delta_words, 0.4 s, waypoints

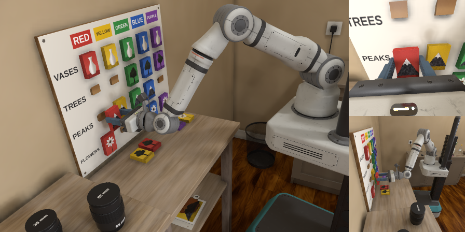R -262 461 894, -87 6 49, 48 -3 87, 55. Camera 1436, -4 47 88, 100 9 0

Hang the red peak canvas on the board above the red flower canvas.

R left 18 up 6 near 5 tipaway 1 cw 2 tipleft 4 close 1
